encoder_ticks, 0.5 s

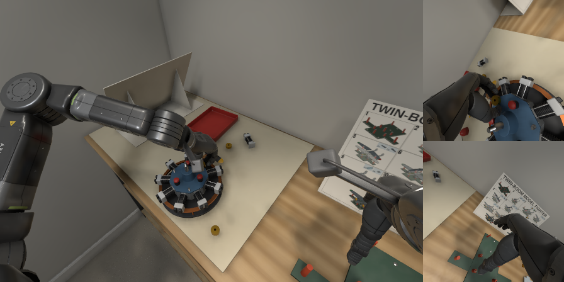R joints 114 50 -67 103 -103 98 -131, 527 -232 1074, 0 0 -100, 100 0 0, 96, tips 15 -12 123, 21 106 124, 4 106 125, -13 107 122, -28 104 102. L joints 135 37 -117 109 82 -68 56, 527 156 939, -6 23 -97, -97 21 10, 28, tips 15 -25 124, 24 -68 126, 6 -68 125, -10 -40 62, -21 -39 57. Torso joints 178. Base. Camera 282 -156 1398, 51 53 -68, 67 -74 -8
3349,2613,1282,3216,878,3163,561,96,15,-12,123,21,106,124,4,106,125,-13,107,122,-28,104,102,3588,2464,711,3290,2982,1272,2690,28,15,-25,124,24,-68,126,6,-68,125,-10,-40,62,-21,-39,57,178,0,0,2048

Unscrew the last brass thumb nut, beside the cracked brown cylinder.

3350,2613,1280,3215,878,3163,560,96,15,-12,123,21,106,124,4,106,125,-13,107,122,-28,104,102,3469,2597,840,3227,3238,1409,1835,19,15,-29,124,24,-62,126,7,-63,126,-10,-41,66,-21,-39,59,178,0,0,2048
